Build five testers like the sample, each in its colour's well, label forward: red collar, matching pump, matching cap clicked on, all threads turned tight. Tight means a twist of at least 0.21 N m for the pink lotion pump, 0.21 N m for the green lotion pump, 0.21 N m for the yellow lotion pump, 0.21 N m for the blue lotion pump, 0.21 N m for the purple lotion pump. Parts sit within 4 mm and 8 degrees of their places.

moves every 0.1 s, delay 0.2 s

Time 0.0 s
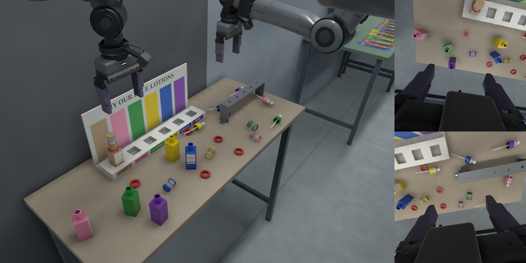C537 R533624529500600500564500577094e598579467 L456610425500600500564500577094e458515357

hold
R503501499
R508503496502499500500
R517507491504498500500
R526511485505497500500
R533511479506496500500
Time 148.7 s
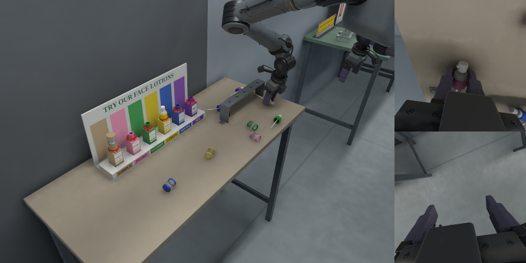C537 R678672581498598520578489561094e732625497 L586695561483597517429500430029e538587526

L512470475501492497500e493494497
L495465480502486495500e481488487
L475472479503479494500e469485472
L462482477503473494500
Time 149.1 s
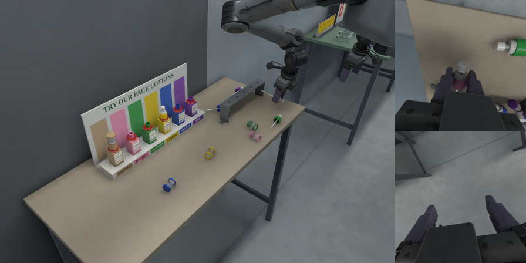C537 R678672581498598520578489561094e732625497 L591682551485597518438505422029e534585523

L457488476504468494500
L458491477505465495500
L458492477505465496500
L458492477506465496500
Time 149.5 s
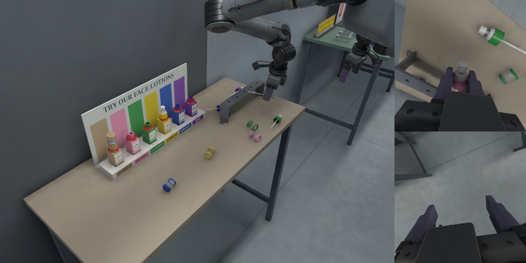C537 R678672581498598520578489561094e732625497 L573676541485597518481515403029e519579503

L458492477506465496500
L458492477506465497500
L458492478507465498500
L458491478508465498500
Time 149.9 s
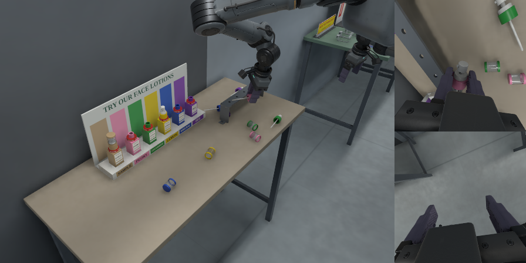C537 R678672581498598520578489561094e732625497 L555672530481597517534523409029e511571480

L458491477509465499500
L458491477510466501500
L458491478511466502500
L458491478511466503500
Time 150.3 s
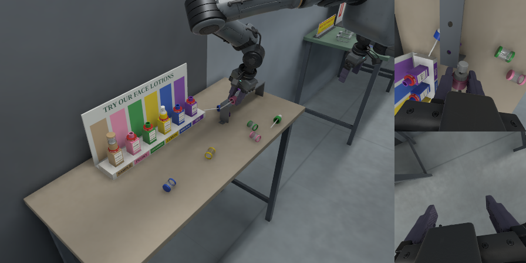C537 R678672581498598520578489561094e732625497 L536668520473595518576533443029e510562459

L457491478513467505500
L457491478515468507500
L458491478516469508500
L458490479517470509500
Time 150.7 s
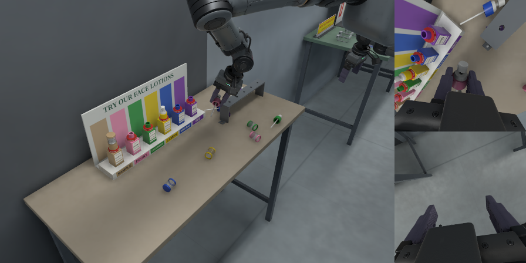C537 R678672581498598520578489561094e732625497 L517664511457588519589545495029e513554445

L459489480519471510500
Re501500500 L459489479521473510500e507493484
L461490480522475511500
L463489482522478511500
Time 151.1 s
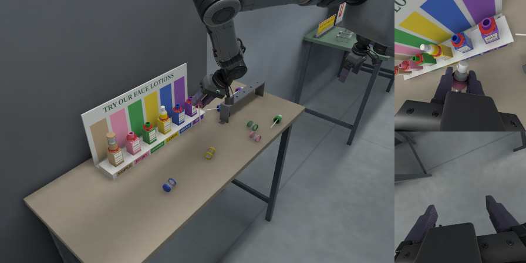C537 R678672581498598520578489561094e732625497 L499660501437576518573550546029e516548437

L463489482523479512500
L460489481526480513500
L459488479528482514500
L458487479528484514500
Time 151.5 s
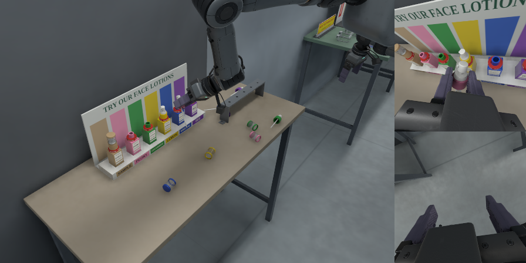C537 R678672581498598520578489561094e732625497 L482655493419556518544536582029e515551438

L457487479526487514500
L456487478522490515500
L456488477516493513500
L456489477511496511500
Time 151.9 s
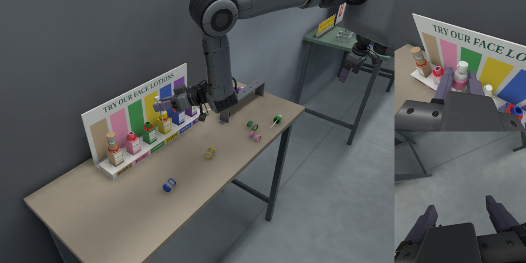C537 R678672581498598520578489561094e732625497 L463649483406531518521507598029e514559443

L460491479506499508500
L467494482502500504500
L478500488
L490507495
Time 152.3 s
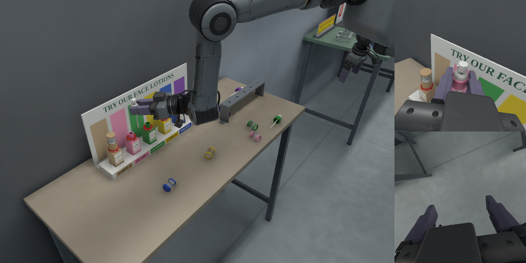C537 R678672581498598520578489561094e732625497 L446645473403517517517499599029e514560443

L498507499500500500500
hold
hold
hold
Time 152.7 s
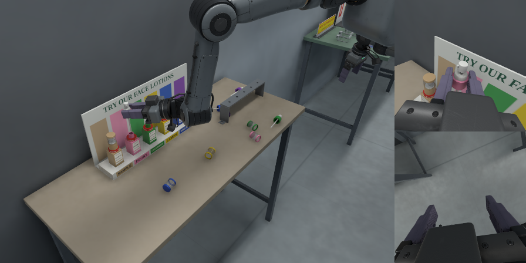C537 R678672581498598520578489561094e732625497 L443647472403517517517499599029e514561444

L500504501
L500509501
L500516500
L500521500499499499500
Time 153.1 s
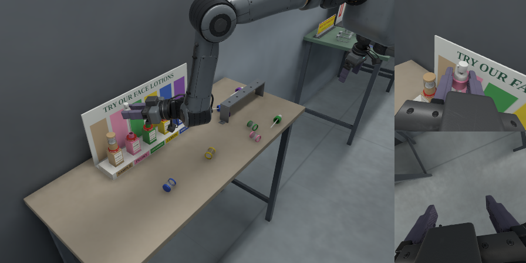C537 R678672581498598520578489561094e732625497 L443649472403517517517499599029e514563445

L501523500
L500522500500500500500
L500517500
L501511500
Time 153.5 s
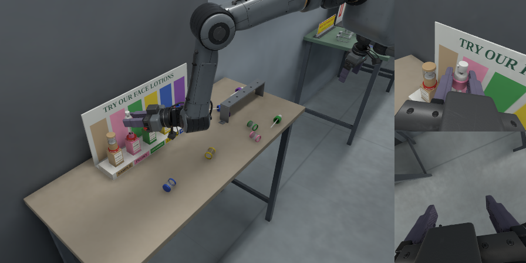C537 R678672581498598520578489561094e732625497 L443659472403517517517499599029e514570449

L500505500
hold
hold
L500500500
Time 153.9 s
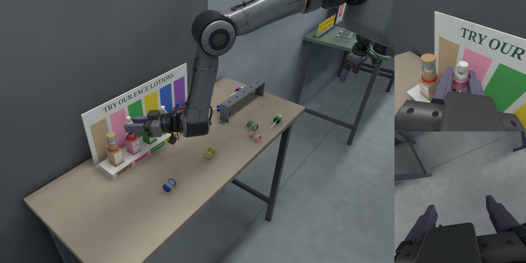C537 R678672581498598520578489561094e732625497 L443662472403517517517499599029e515573450

L500501500
L500504500
L500507500
L501510500
L501510500
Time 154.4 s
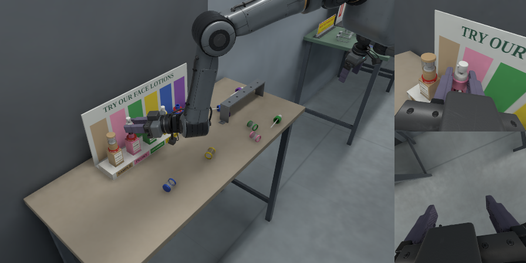C537 R678672581498598520578489561094e732625497 L443663472403517517517499599029e515574451

L500508499
L500505500500500499500
hold
hold
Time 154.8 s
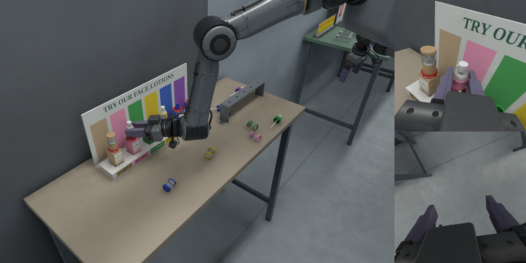C537 R678672581498598520578489561094e732625497 L443667472403518517517499599029e516577452

L499502500
L499504499
L500503500
L500501500
